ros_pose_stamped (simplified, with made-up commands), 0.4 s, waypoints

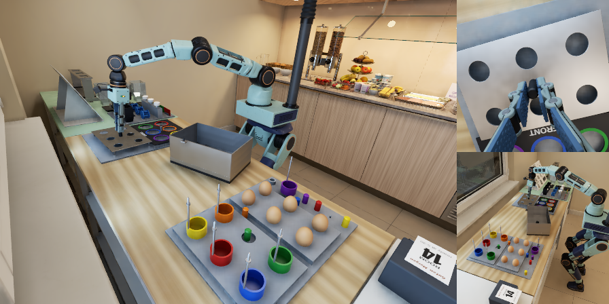R 705 -234 77, 11 0 -99, 5 -100 0, 15. Base. Camera 1002 846 491, -60 -66 -45, -76 65 7
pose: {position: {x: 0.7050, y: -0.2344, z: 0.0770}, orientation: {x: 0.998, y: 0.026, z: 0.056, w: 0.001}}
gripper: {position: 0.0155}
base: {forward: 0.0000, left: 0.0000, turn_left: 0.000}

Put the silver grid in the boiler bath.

pose: {position: {x: 0.6932, y: -0.2149, z: 0.1566}, orientation: {x: 0.998, y: 0.034, z: 0.055, w: 0.000}}
gripper: {position: 0.0000}
base: {forward: 0.0000, left: 0.0002, turn_left: 0.000}
